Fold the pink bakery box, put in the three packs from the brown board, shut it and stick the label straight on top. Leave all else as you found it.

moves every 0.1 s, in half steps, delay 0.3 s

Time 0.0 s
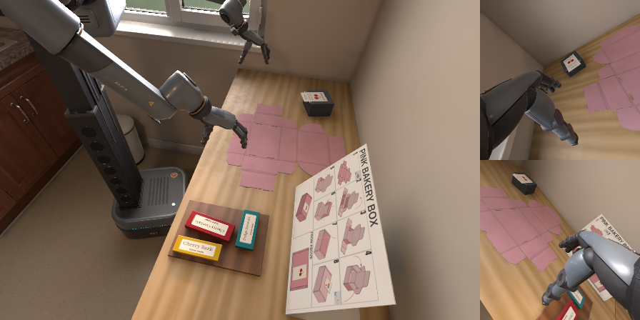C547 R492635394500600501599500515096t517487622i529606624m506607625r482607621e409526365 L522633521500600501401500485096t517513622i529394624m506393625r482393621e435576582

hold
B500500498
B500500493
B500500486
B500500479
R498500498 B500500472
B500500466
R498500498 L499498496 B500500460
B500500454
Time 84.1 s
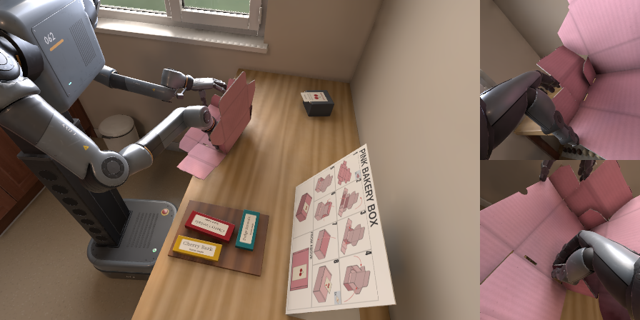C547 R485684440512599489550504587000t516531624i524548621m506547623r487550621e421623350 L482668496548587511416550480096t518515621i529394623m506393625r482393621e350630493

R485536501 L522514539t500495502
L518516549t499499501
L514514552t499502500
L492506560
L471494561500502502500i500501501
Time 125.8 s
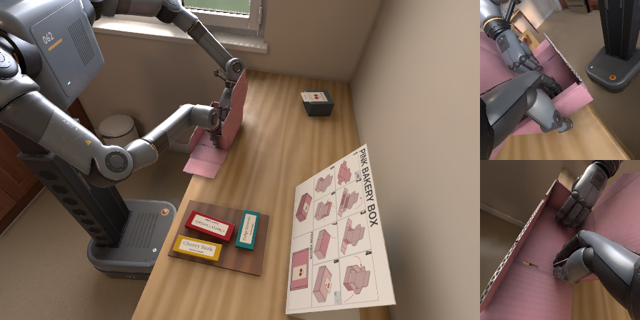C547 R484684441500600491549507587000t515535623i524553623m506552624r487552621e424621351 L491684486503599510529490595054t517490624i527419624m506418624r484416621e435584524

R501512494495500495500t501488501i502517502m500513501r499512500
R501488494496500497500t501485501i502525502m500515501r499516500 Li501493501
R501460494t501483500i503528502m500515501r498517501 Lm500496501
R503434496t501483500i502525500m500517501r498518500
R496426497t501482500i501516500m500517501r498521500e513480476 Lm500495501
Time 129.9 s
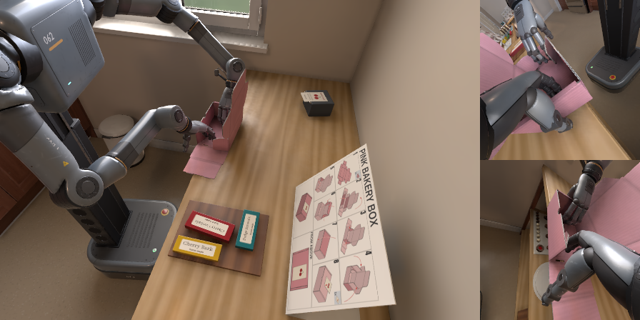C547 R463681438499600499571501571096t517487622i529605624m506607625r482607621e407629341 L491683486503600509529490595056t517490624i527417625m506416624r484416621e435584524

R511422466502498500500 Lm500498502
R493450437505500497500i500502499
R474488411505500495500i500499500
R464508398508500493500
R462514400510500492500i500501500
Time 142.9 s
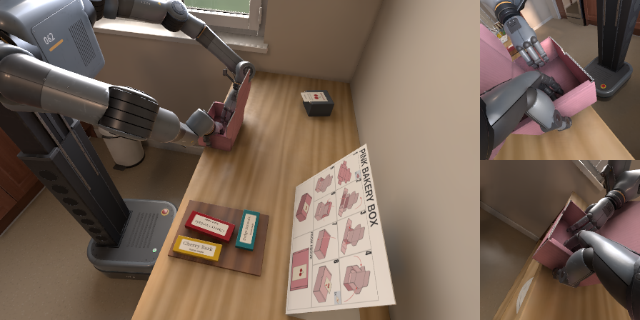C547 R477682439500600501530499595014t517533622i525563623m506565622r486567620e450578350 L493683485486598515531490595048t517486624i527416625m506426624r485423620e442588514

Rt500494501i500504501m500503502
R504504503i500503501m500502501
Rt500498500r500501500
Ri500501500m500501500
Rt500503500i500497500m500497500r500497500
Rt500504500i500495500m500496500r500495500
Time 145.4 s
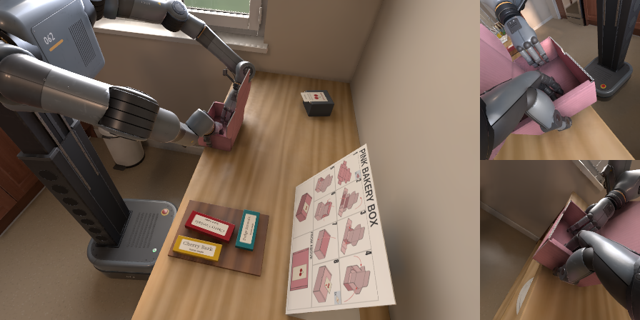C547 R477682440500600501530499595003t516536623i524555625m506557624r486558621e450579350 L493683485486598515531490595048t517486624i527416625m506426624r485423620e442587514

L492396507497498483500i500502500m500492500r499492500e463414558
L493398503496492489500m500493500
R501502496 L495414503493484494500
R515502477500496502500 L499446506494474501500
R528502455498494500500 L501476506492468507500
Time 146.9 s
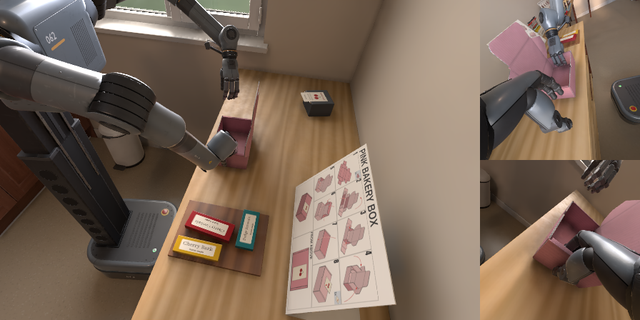C547 R495682410500600500515500599003t517536623i524555625m506556624r487557621e450569345 L490653490483598495465499594055t516489624i527417625m506417625r484417621e421563538

R533500441500492500500e492526482 L504494499488466508500
R529500449498494500500e491526484 L509494494486466507500
R516500471e494514491 L515496489485466505500
L517498485483466505500
L517498487481468504500
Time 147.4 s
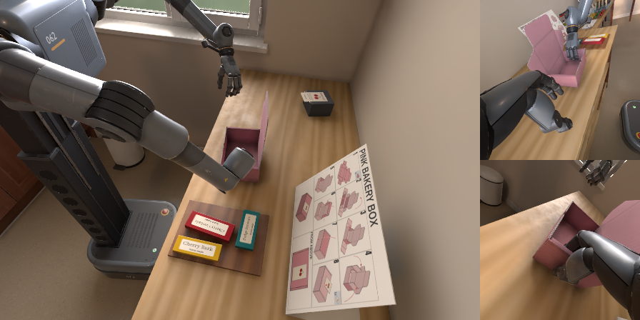C547 R504682394500600500507500600003t517536623i524555625m506556624r487557621e449573342 L491651490479595478436503577055t516489624i527417625m506417625r484417621e416562540

L515498487481468504500
L515498487483466505500
R500500500 L515496485483466505500
L515498485483468505500
L515498485483468505500
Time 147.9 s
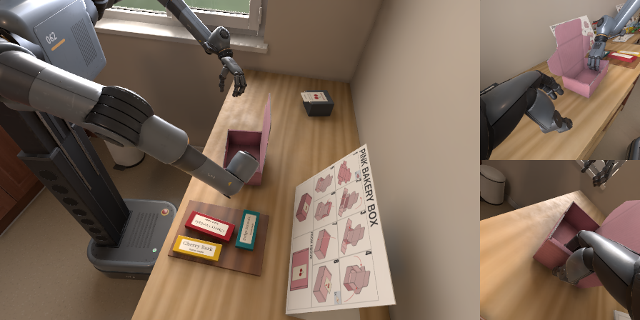C547 R505682392499600500507500600003t517536623i524555625m506556624r487557621e449574342 L496650485484589456415511552055t516489624i527417625m506417625r484417621e413565542

L516498483481468504500
L516498483481466504500
L516498483483466505500
L514498482483468505500
L514498482483468505500
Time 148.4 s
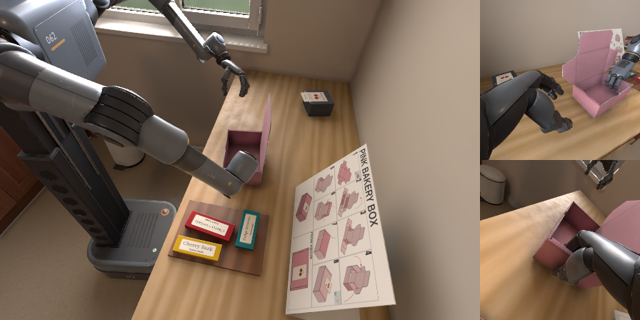C547 R505682392499600500507500600003t517536623i524555625m506556624r487557621e449574342 L501649480497579439403513521055t516489624i527417625m506417625r484417621e408570543

L516498483483466505500
L516498483483466505500
L514498482483466505500
L516496483481468504500
L515496485483468505500
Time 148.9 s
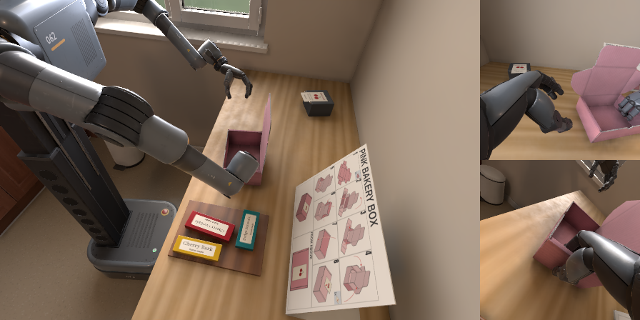C547 R505682392499600500507500600003t517536623i524555625m506556624r487557621e449574342 L505648475514568428401508488055t516489624i527417625m506417625r484417621e399587543

L513498486485472503500
L509500488487478501500
L506500493494488501500
L503498496
hold
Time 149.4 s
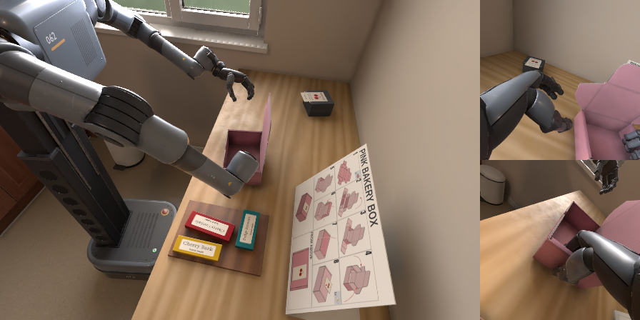C547 R505682392499600500507500600003t517536623i524555625m506556624r487557621e449574342 L509647471531558425408500462055t516489624i527417625m506417625r484417621e390608534

hold
hold
hold
L498498500
R496498499 L494496499
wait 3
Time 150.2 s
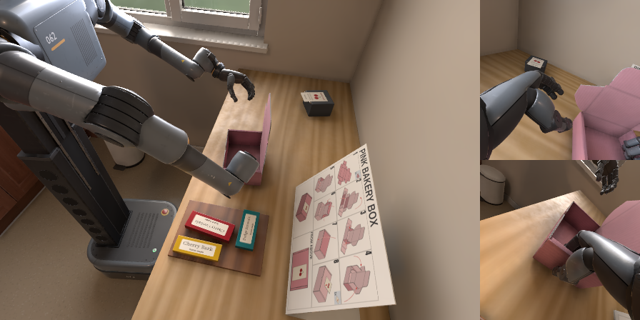C547 R505682392499600500507500600003t517536623i524555625m506556624r487557621e449574341 L510646471533557425408500460055t516489624i527417625m506417625r484417621e389609533

R500498500t503520492i499486494m500495498r500499500 L500500500
Rt501506498i500496498m500498499
R498496500t500499500i500501500m500501500r500501500e496506489
R498496500t500499500i500501500m500501500r500502500
Rt500499500i500502500m500502500r500503500
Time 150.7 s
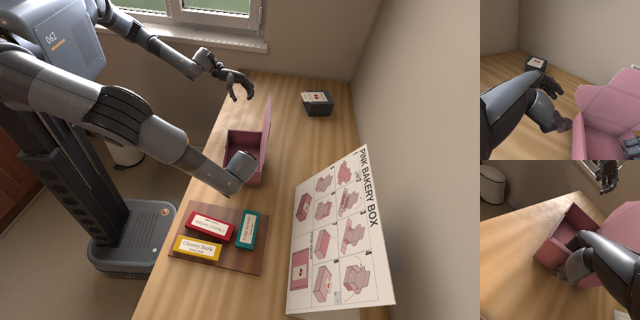C547 R504682392499600500507500600004t517535623i524556625m506556624r487557621e449573341 L509646471533557425408500460055t516489624i527417625m506417625r484417621e389609533

R500496500t500498500i500502500m500503500r500503500
Rt500494500i501508500m500506500r499506500e497506493
R500494500t500489500i501514499m500511500r499509500
R495478497504504501500t500486500i502516499m500515500r499515500
R490456498506508499500t500484500i502516500m500516500r498517500
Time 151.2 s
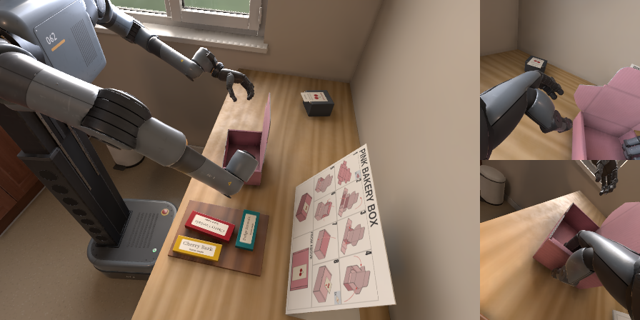C547 R504681392500600500507500600013t517531623i525560625m506561625r486561621e448574339 L509646471533557425408500460055t516489624i527417625m506417625r484417621e389609533

R488432499502514498500t500490500i501510500m500511500r499511500
R487418501498520502500m500506500r499506500
R490432488497528505500
R492460472500530508500
R496490471502524509500
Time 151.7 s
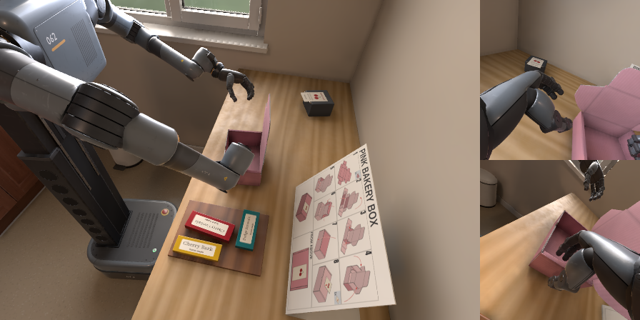C547 R502667392500600501517499598051t517513624i527581625m506580625r484580621e445562331 L509646470533557425408500460055t516489624i527417625m506417625r484417621e389609533

R498512479501514506500
R498524489
R500526498
R500516502
hold
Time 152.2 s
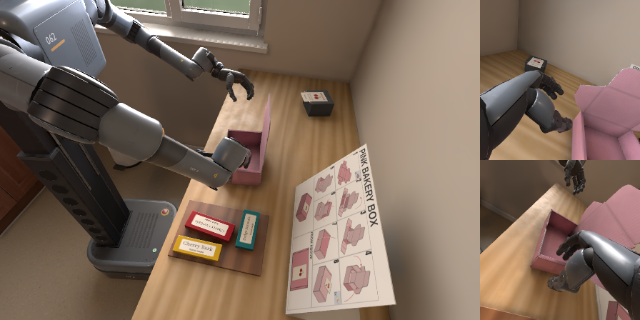C547 R500665386495600502535500594052t517513624i527581625m506581625r484581621e443558327 L509646470533557425408500460055t516489624i527417625m506417625r484417621e389609533

hold
hold
R498510498r500502501
R498514498 L500500500
R498518498r500503501
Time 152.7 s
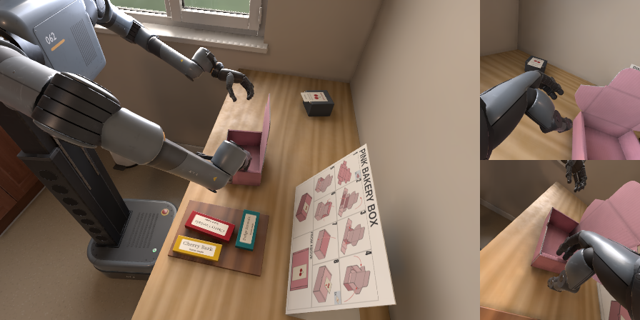C547 R501666387495600502535500594052t517513624i527581625m506581625r484580621e443560327 L509646471533557425408500460055t516489624i527417625m506417625r484417621e389609533

R498520498
hold
Rr500504502
hold
hold
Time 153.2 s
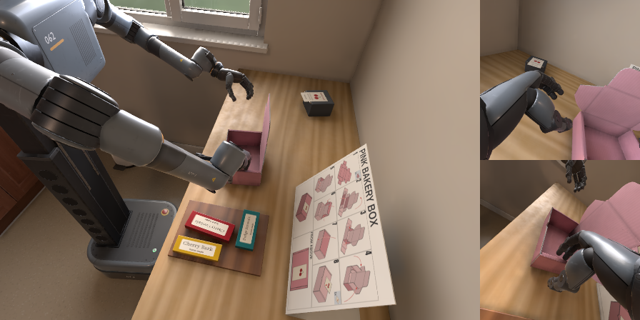C547 R501667387497600503535499594052t517512624i527581625m506581625r484580620e442561326 L508646471533557425408500460055t516489624i527417625m506417625r484417621e389609533

R499488496497502505500t500495500i500505500m500506500r499511502
R498464491497504505500t500489500i501511500m500511500r499514501
R497458483499516504500t500488500i501512500m500512500r499515499
R492470470500528502500r499506499
R490484461498534500500r500501499
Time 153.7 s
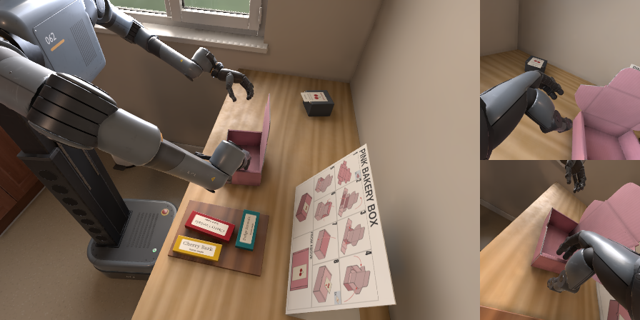C547 R500663386496600502536500593062t517508624i527586625m506587625r484590622e442557325 L509646471533557425408500460055t516489624i527417625m506417625r484417621e389609533

R494492460498536500500r500498500
R502498462498536500500
R509502465498536500500r500499500
R515504468498536500500
R517504469498534500500
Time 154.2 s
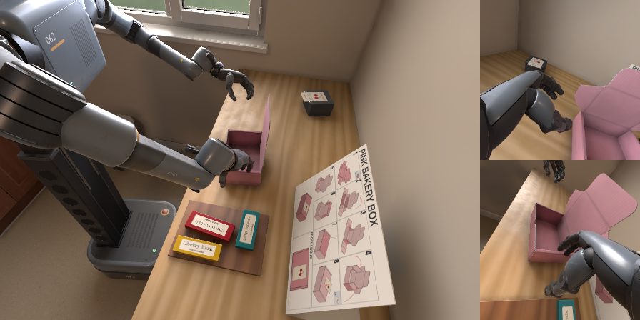C547 R499659377496600502563501578078t517499624i528594625m506594625r483595621e435552317 L509646470533557425408500460055t516489624i527417625m506417625r484417621e389609533

R515504468498534500500
R515504468498536498500
R517504469498536498500
R519504469500534500500
R518506471498534500500
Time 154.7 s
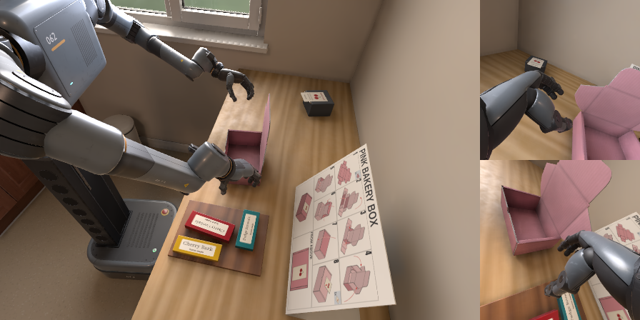C547 R503660368497600502585501552078t517499624i528594625m506594625r483594621e431553313 L509646471533557425408500460055t516489624i527417625m506417625r484417621e389609533

R519506469498536498500
R517504469498536498500
R517504469498534500500
R517504469498534500500e509500508
R517504469498536500500
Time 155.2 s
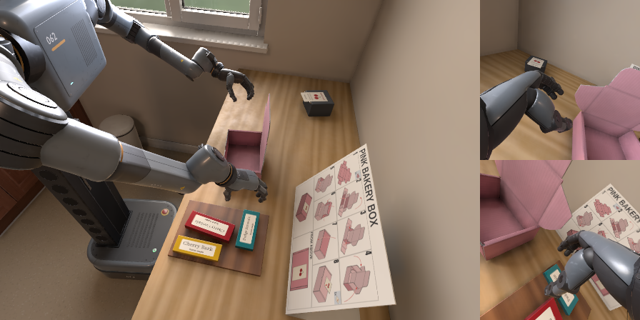C547 R509661359499600502598501521078t517499624i528594625m506594625r483594621e430555312 L509646471533557425408500460055t516489624i527417625m506417625r484417621e389609533

R518504471498536498500
R518504471498534498500
R514504474498528500500e502516500
R510502482498522500500e502518500
R504502489498512500500
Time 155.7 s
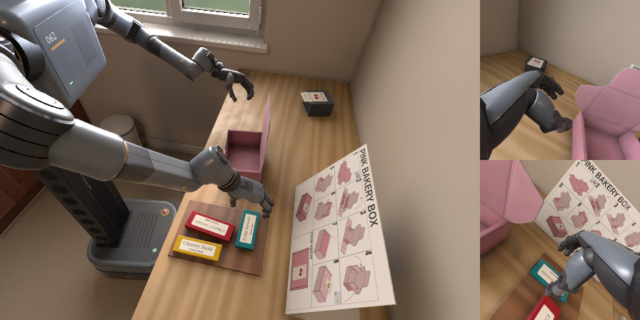C547 R513663351500600501599501487078t517499624i528594625m506594625r483594621e432556313 L509646471533557425408500460055t516489624i527417625m506417625r484417621e389609533

hold
hold
hold
R496528507
R495556513
R496572511
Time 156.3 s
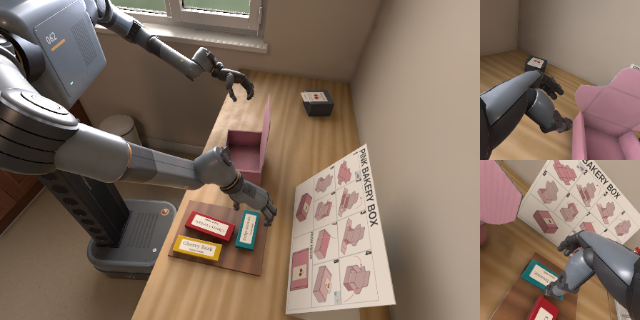C547 R515663348500600500597500477078t517499624i528594625m506594625r483594621e432558313 L509646471533557425408500460055t516489624i527417625m506417625r484417621e389609533

R497574505e513556517
R498564502e509542516
R500542500
R500520500
hold
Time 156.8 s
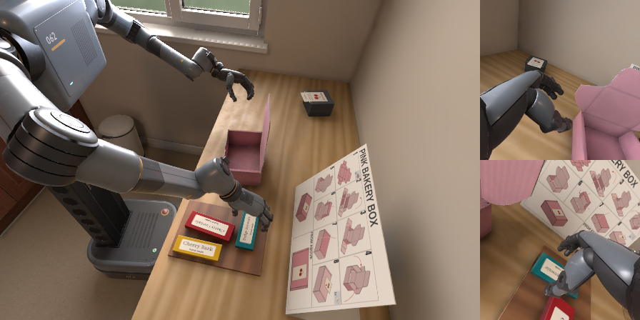C547 R514679350499600500597501477078t517499624i528594625m506594625r483594621e435571317 L509646471533557425408500460055t516489624i527417625m506417625r484417621e389609533

hold
hold
hold
R498502500
R498504500
R500506500
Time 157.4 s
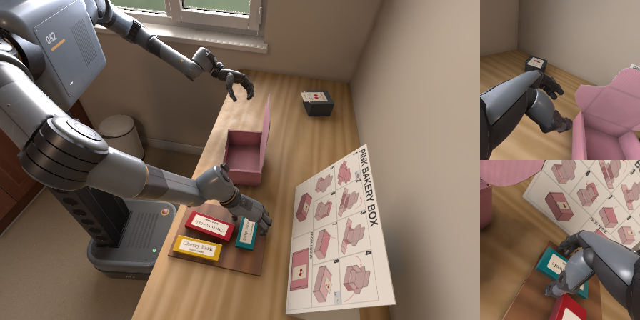C547 R514683350500600500597500477078t517499624i528594625m506594625r483594621e436573318 L509646471533557425408500460055t516489624i527417625m506417625r484417621e389609533

R500506500
R500506500
R500506500
hold
hold
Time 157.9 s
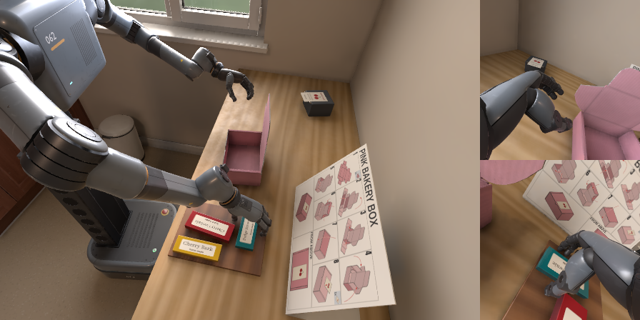C547 R514684350500600500597499477078t517499624i528594625m506594624r483594621e435574318 L509646471533557425408500460055t516489624i527417625m506417625r484417621e389609533

Rt500506500i499494500m500494500r501494500
Rt500512500i499488500m500488500r501489500
Rt500512500i499488500r501488500
Rt500512500i499488500m500488500r501488500
Rt500512500i500495500m500490500r500495500
Rt500511500i500495500m500495500r500495500
Rt501500500i500499500m500501500r500499500
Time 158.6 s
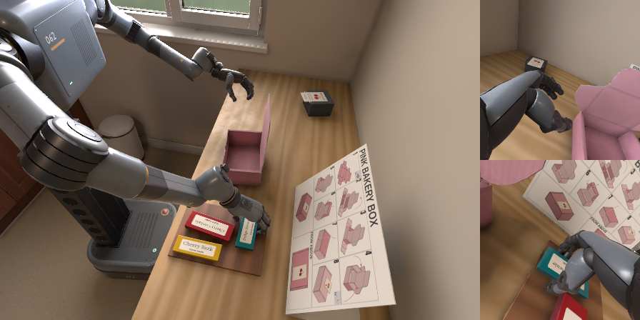C547 R514683350500600500597500477057t517508623i527580625m506582624r484581621e436574318 L509646471533557425408500460055t516489624i527417625m506417625r484417621e389609533

Rt501505500i500496500m500499500
Rt501511499i500494499m500498500r500498500
Rt501516499i499492499m500497500
hold
Rt501516499i499491499m500495499
hold
Rm500495499r500497499
hold
R498490500
R498460500
R500426502
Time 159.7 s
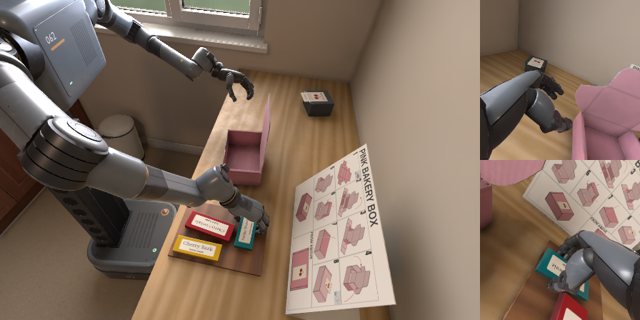C547 R514683350500600500597500477050t517510624i526577625m506578624r485578621e436574318 L509646471533557425408500460055t516489624i527417625m506417625r484417621e389609533

R496402509e490424481
R484408529500496500500e488428487
R465432558500492502500e495450497
R453460580500490502500e500474502
R450480592500488500500e510490510
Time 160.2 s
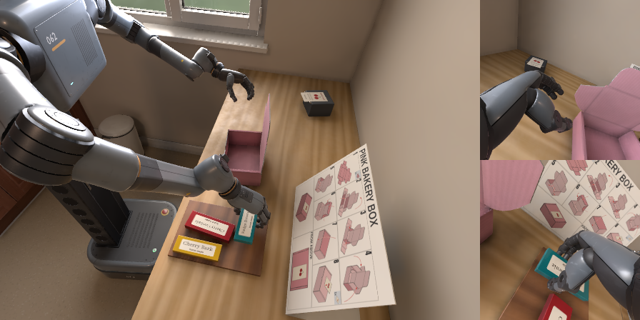C547 R513667352500600500597500478050t517510624i526577625m506578624r485578621e433560314 L509646470533557425408500460055t516489624i527417625m506417625r484417621e389609533

R453496598500488502500e522502523
R466496603500490502500e533506538
R482498607500492500500e542510554
R499498610500494500500
R512500611
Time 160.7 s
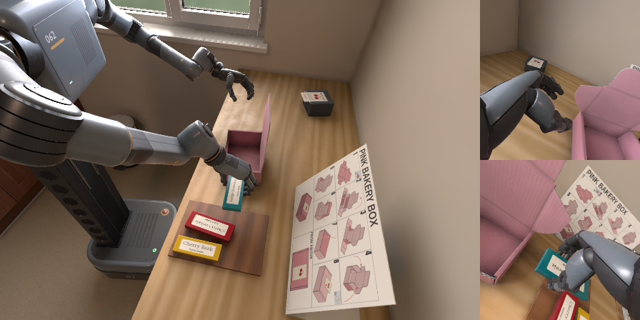C547 R501659375500600500599500487050t517510624i526577625m506578624r485578621e437557318 L509646470533557425408500460055t516489624i527417625m506417625r484417621e389609533

R518500608500498500500e544516581
R525502605500498500500e541516586
R534502603e533522589
R532506592e524524583
R529502578
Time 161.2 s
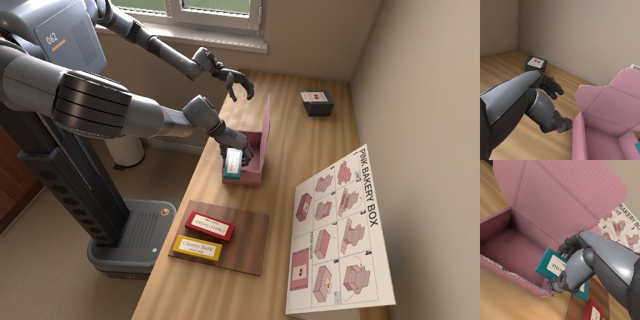C547 R503659404499600500600501491050t517510624i526577625m506578624r485578621e449562339 L509646471533557425408500460055t516489624i527417625m506417625r484417621e389609533

R518502549
R506502520
hold
hold
hold
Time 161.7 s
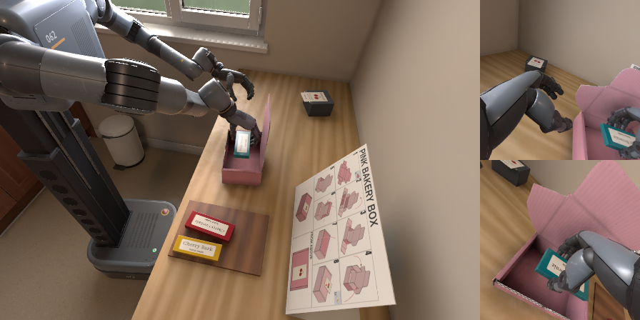C547 R510661425499600499600501491050t517510624i526577625m506578624r485578621e453567354 L509646471533557425408500460055t516489624i527417625m506417625r484417621e389609533

hold
R502524500
R500552498
R500576498e497548522
R500584498
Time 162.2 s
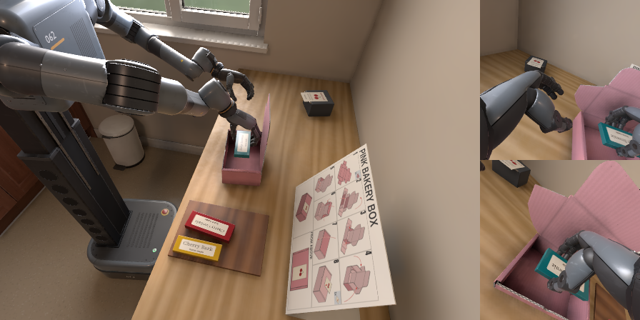C547 R510661424500600500600500491050t517510624i526577625m506578624r485578621e453568355 L509646471533557425408500460055t516489624i527417625m506417625r484417621e389609533

R500570500
R500550500
R498534500
R498522500
R500512500
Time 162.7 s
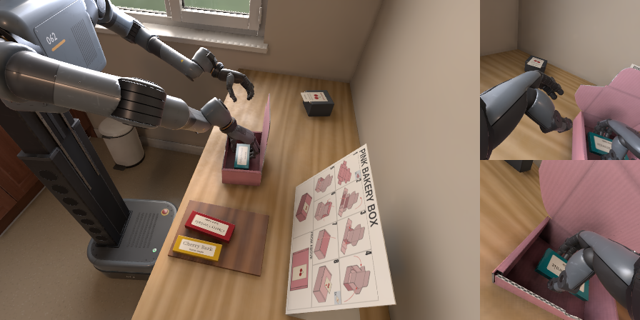C547 R511680424499600500600501492050t517510624i526577625m506578624r485578621e451581360 L509646471533557425408500460055t516489624i527417625m506417625r484417621e389609533

hold
hold
hold
R498504500
R498506500t500517498r500499500
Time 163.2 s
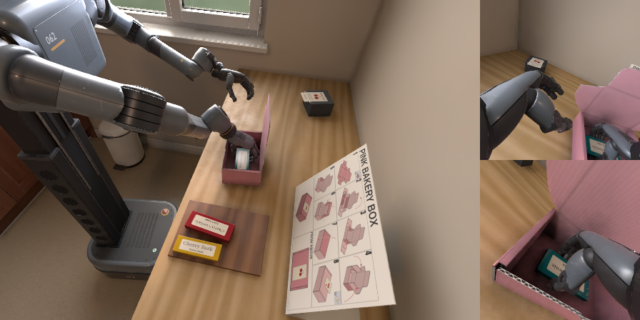C547 R510685424500600500600500491050t517510624i526576625m506577624r485578621e450584361 L509646471533557425408500460055t516489624i527417625m506417625r484417621e389609533

R500500500500500500500
hold
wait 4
Rt501512499i500493499m500496499
Rt500504500i500498500m500499500r500499500
Rt500499500i500501500m500501500r500501500
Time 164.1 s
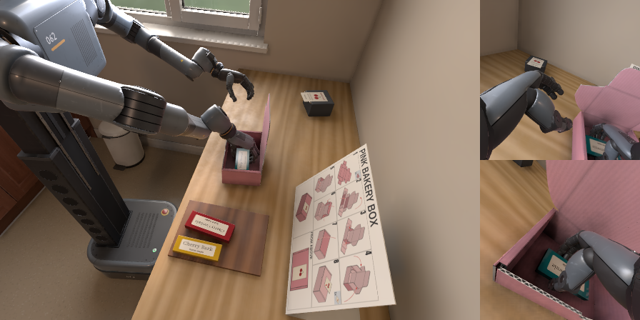C547 R510685424500600500600500491051t516509624i526577625m506578624r485578621e450584360 L509646471533557425408500460055t516489624i527417625m506417625r484417621e389609533

Rt500499500i500502500m500502500r500502500
Rt500499500i500502500m500502500r500503500
Rt500498500i500503500m500503500r500503500
Rt500495500i501508500m500506500r499506500
Rt501495500i501512500m500508500r499507500
Rt501498500i501511500
Rt501501500i500503500m500503500
Ri500498500
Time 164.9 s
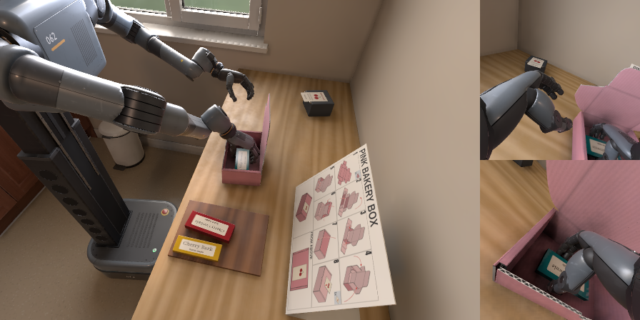C547 R510685424500600500600500491065t516504624i527586625m506585624r484586621e450584360 L509646471533557425408500460055t516489624i527417625m506417625r484417621e389609533

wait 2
Rt500501500
hold
R500494500t500498500i500502500m500503500r500502500
R500470500m500504500
R500442500m500503500
R500416498m500501500e511438476
R497404493e510428471
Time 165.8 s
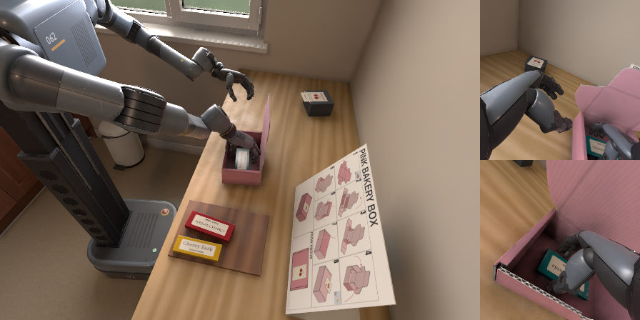C547 R510683424500600500600500491068t516504624i527589625m506589624r484589621e451583359 L509646471533557425408500460055t516489624i527417625m506417625r484417621e389609533

R488418469500498502500m500499500e502434451
R478444440e492450431
R471468416e484460421
R467484403500496502500e471468412
R470492398500486502500e462470406
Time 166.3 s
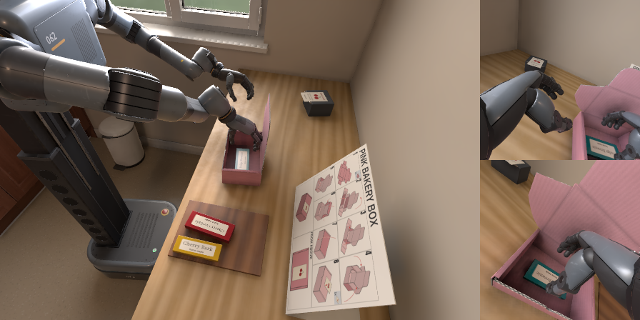C547 R509662420500600500600500492070t516503624i527590625m506590624r484590621e451566347 L509646471533557425408500460055t516489624i527417625m506417625r484417621e389609534

R473498396500476502500e454472409
R479500397500470500500e445478411
R482500400500466500500e441480420
R480504410500464502500e443482433
R479502424500464502500e448484446
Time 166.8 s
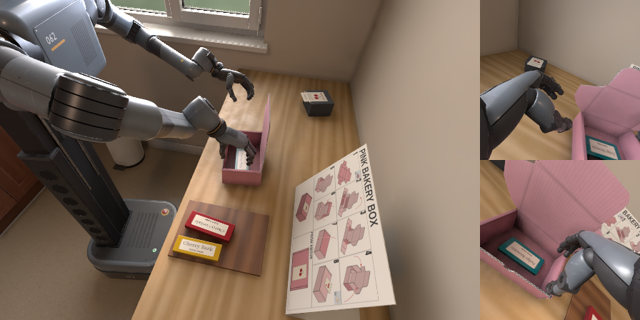C547 R501658394500600500600500505070t516503624i527590625m506590624r484590621e440559323 L509646471533557425408500460055t516489624i527417625m506417625r484417621e389609533

R476506440500466502500e456488458
R473506453502466500500e462490467
R471508461502464500500e465494472
R471508461500464502500
R471508461500464502500
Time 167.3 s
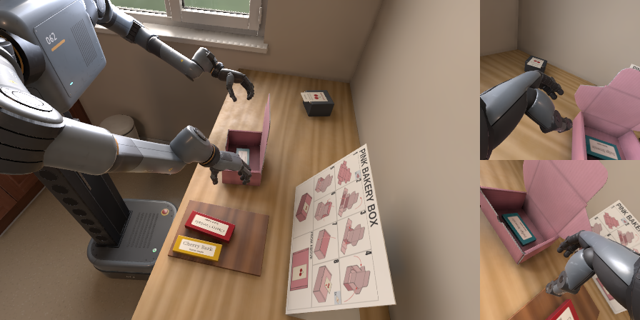C547 R495659373500600500593500538070t516503624i527590625m506590624r484590621e426555309 L509646470533557425408500460055t516489624i527417625m506417625r484417621e389609533

R473506464500464500500
R471506463500464500500
R471506463500464500500
R471508463502466502500
R471508463502466502500
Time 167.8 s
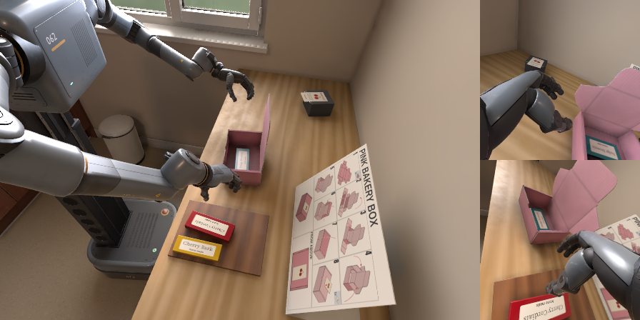C547 R487661363500600500574500567070t516503624i527590625m506590624r484590621e419553303 L509646471533557425408500460055t516489624i527417625m506417625r484417621e389609533

R473506464500464500500
R472508466500466500500
R476506470500470502500e491508494
R482504478500478502500
R490502488500488502500
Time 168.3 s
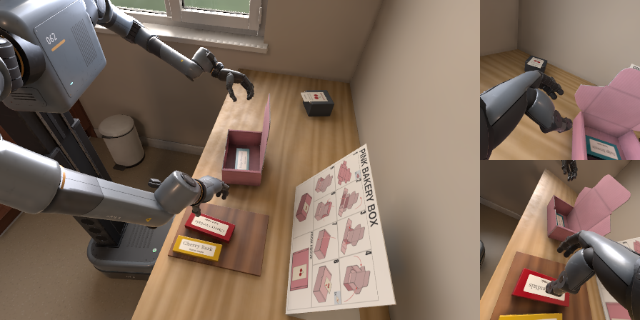C547 R479663353500600500547500588070t516503624i527590625m506590624r484590621e414553301 L509646471533557425408500460055t516489624i527417625m506417625r484417621e389609533

hold
R502500500
hold
R500504500t500501500r500499500
R496528499t501505500i500498500m500499500
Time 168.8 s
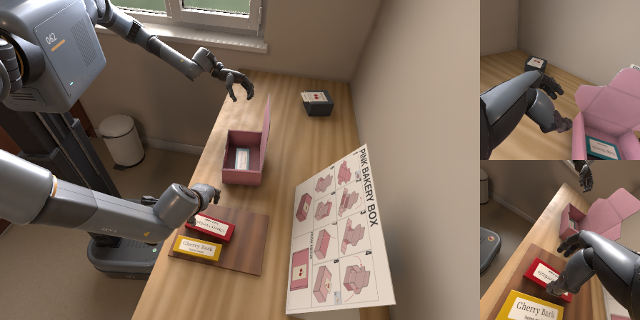C547 R475664349499600500534500594070t516503624i527590625m506590624r484590621e414554300 L509646471533557425408500460055t516489624i527417625m506417625r484417621e389609533

R494554499t500501500i500499500
R495572497
R496576497
R498560500
R500540500
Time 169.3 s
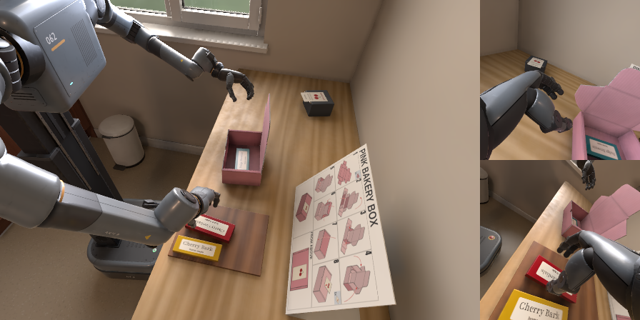C547 R475672349499600500535500594067t517505624i527589625m506589624r484589621e416561301 L509646471533557425408500460055t516489624i527417625m506417625r484417621e389609533

R500520500
hold
hold
hold
Rt500503500i500498500m500497501r500497500
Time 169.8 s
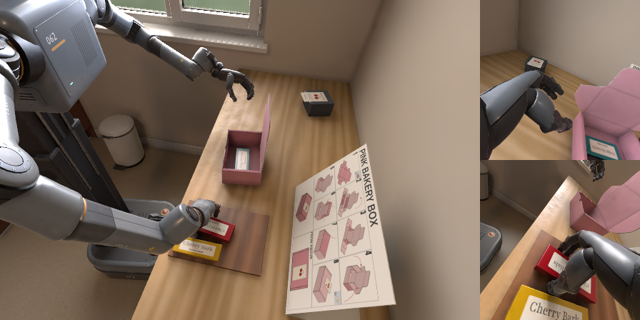C547 R475683349499600501535500594067t517505624i527589625m506588624r484589621e417569302 L509646471533557425408500460055t516489624i527417625m506417625r484417621e389609533

R498504500498498500500t500508500i499492500m500492501r501491500
Rt500512500i499489500m500488500r501488500
Rt500502500i500499500m500499500r500496500
Rt501506500i500499500m500501500r500499500
Rt501512499i500496500m500501500r500498500
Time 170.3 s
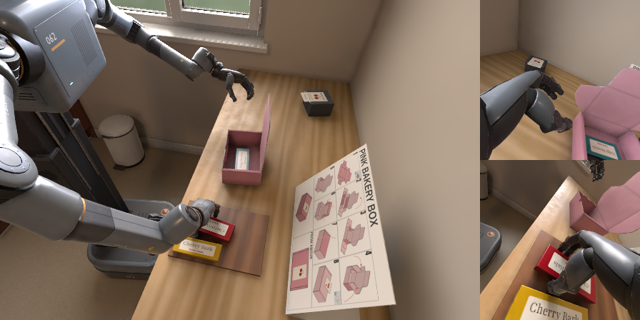C547 R475683349500600501534499594059t517509624i527584625m506586625r484583621e417569302 L509646471533557425408500460055t516489624i527417625m506417625r484417621e389609533

Rt501514499i500494500m500498500r500498500
Rt501515498i499490499m500495499
Rm500494499
hold
Rr500497500
